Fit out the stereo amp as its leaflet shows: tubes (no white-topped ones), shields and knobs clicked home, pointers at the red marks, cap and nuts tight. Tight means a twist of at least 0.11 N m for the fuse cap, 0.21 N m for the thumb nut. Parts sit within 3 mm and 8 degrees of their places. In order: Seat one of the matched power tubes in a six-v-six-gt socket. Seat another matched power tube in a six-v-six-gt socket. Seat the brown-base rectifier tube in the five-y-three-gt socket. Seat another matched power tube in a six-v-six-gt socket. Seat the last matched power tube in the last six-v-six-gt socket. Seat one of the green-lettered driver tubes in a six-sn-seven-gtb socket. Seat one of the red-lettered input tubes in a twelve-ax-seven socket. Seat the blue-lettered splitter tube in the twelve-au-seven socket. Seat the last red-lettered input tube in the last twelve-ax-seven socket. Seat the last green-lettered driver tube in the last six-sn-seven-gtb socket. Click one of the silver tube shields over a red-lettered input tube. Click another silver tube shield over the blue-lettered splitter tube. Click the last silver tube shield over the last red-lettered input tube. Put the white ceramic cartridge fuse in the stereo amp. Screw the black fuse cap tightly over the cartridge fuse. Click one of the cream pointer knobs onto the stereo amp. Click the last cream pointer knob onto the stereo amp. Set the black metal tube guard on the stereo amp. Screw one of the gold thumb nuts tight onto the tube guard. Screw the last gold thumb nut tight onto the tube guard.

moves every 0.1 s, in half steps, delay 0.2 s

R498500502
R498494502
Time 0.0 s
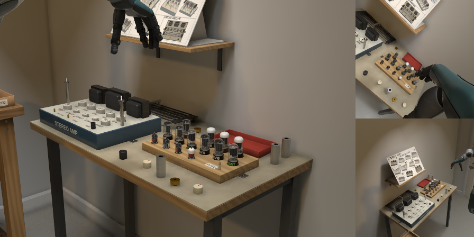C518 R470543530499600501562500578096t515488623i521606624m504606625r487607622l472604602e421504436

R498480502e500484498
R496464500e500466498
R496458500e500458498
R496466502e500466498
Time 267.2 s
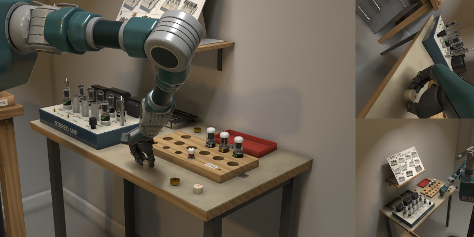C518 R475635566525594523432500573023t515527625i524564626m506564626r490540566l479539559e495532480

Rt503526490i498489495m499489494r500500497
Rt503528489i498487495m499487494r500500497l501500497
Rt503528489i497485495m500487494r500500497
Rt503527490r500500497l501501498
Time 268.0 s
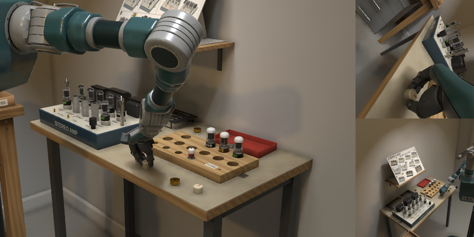C518 R475635566525594523432500573018t515530624i523562625m507562625r490540561l479540555e495532480

hold
R494502503
Rm499487495r499501499l500501499
hold
hold
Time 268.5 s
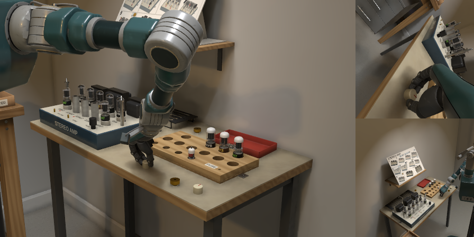C518 R475635566525594523432500573018t515530624i523562625m507562625r490541557l479541552e495532480

Rr500501499l501498502
Ri498485495
hold
Rl502498501
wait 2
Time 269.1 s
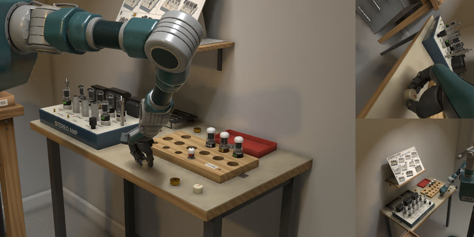C518 R475635566525594523432500573018t515530624i524562625m507562625r490542556l479539553e495533480

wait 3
R491474507498500500500
R482448519498498502500
R463436539498496504500
R447440560496496506500
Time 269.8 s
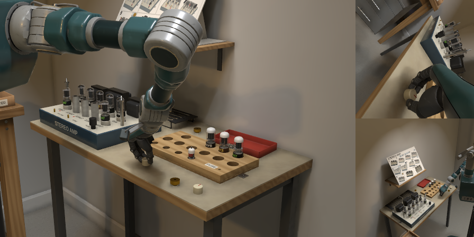C518 R474631567525594523432501573018t515530624i524562625m507562625r490542556l480538554e495532479

R437446577494496505500
R431456580494496505500
R429460580496496506500
R427462580496496506500
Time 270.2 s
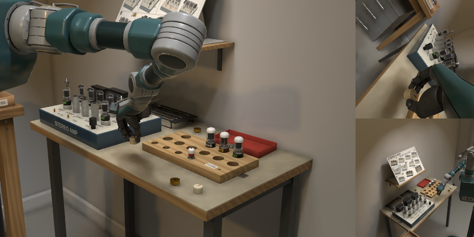C518 R465620577521596520429500571018t515530624i524562625m507562625r490542556l480538554e498533485

R425466580498498506500e532514619
R423468578498498504500e523506628
R423472578498498504500
R421474578
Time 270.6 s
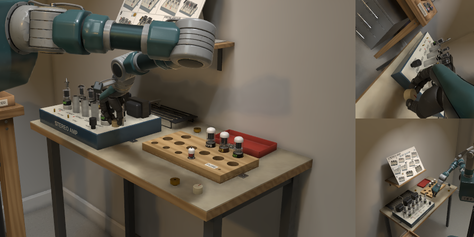C518 R447611596517597517428500569018t515530624i524562625m507562625r490542556l480538554e506538508

R421478576
R419482575
R419486577
R419488577e460508619
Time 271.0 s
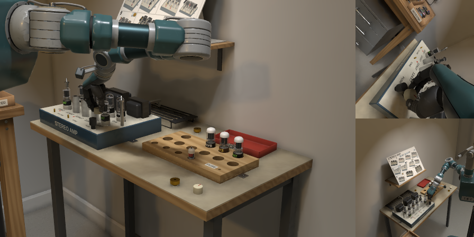C518 R431606613516598516427501568018t515530624i524562625m507562625r490542556l480538554e506540537

R421492576e453504610
R421496576e447504602
R419500577502502500500
R419502577
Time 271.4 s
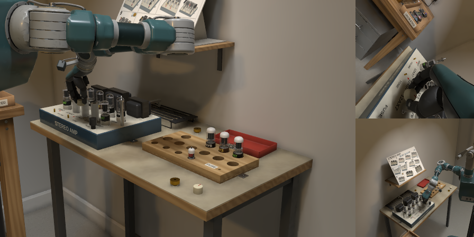C518 R414604630516597516427501568018t515530624i524562625m507562625r490542556l480538554e497542564

R421506578502502500500
R423508578
R425514576502502498500
R430522568e423512558
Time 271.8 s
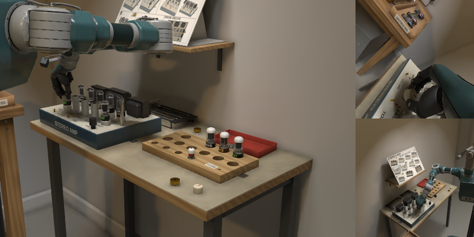C518 R397605647516597516428501569018t515530624i524562625m507562625r490542556l480538554e482545584

R445532552
R467534531
R487524513
R498508502502502500500
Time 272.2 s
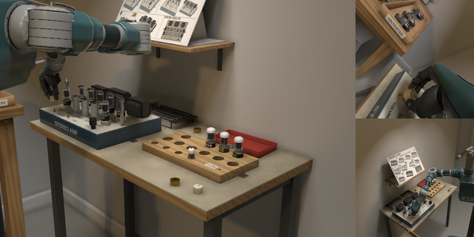C518 R383610660517597516429501570018t515530624i524562625m507562625r490542556l480538554e466548596

hold
R498498498502500500500
hold
R500502500
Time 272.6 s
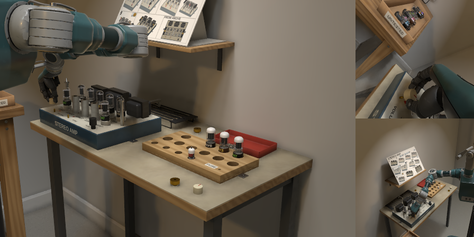C518 R382612661517597517429500571018t515530624i524562625m507562625r490542556l480538554e464550597

R500510498504496494500
R500520496507492491500
R498522496
R500518498502498498500
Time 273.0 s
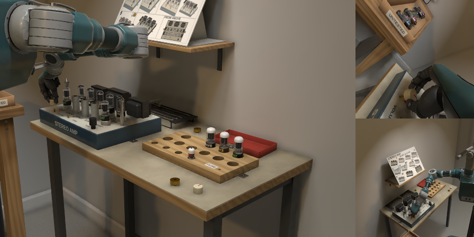C518 R383613661519596519428500569018t515530624i524562625m507562625r490542556l480538554e464551597

R500512498
R498508498
R498504500
R498502500
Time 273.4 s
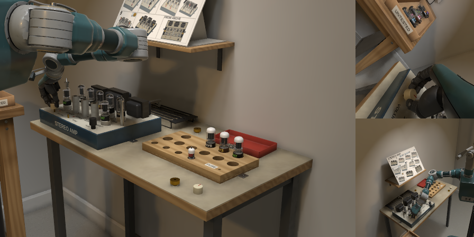C518 R383617661520596521426501568018t515530624i524562625m507562625r490542556l480538554e464553596

R498502498
hold
R498504498
R498504500
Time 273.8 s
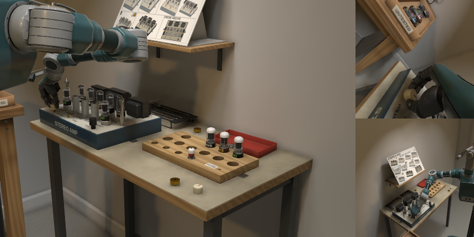C518 R383618661520596521426501568018t515530624i524562626m507562625r490542556l480538554e464553596

hold
hold
hold
hold
R498500498
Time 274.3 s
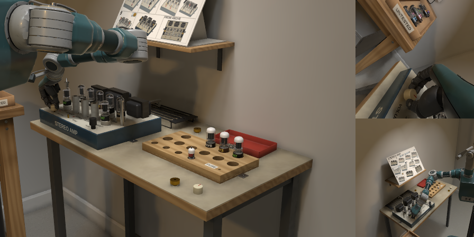C518 R383618661520596521426501568018t515530624i524562626m507562625r490542556l480538554e464554596

R498498496
hold
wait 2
R498502498
R498506498
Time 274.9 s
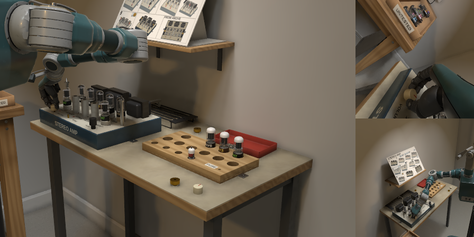C518 R383618660520596521426500568018t515530624i524562626m507562625r490542556l480538554e464554596

R500508498
R498510498
R498510498
R498510498
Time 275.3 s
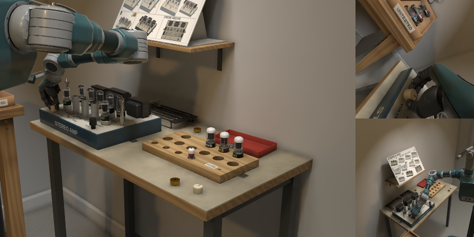C518 R383619660520596521426500568018t515530624i524562626m507562625r490542556l480538554e464554596

R498510498
R498514498
R498516498
R500520498
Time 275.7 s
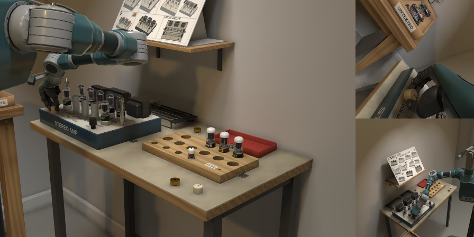C518 R383620661520596522426500568017t515530624i524562625m507562625r490542556l480538554e463555596

R500520496
hold
R500518496
hold
